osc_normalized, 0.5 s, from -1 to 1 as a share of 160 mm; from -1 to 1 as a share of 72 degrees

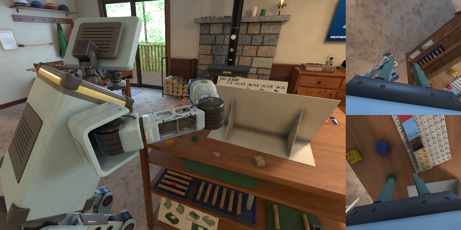R 587 -190 85, 1 1 -100, 95 31 1, 50. L 397 287 147, 0 1 -100, 83 -56 0, 50. Base. Camera -125 -707 540, 65 63 -43, 69 -72 0

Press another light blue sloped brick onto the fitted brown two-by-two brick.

[-0.539, -0.454, 0.001, -0.001, 0.000, -0.244, 0.08, 0.000, 0.000, 0.000, 0.000, 0.000, 0.000, 0.08, 0.000, 0.000, 0.000]
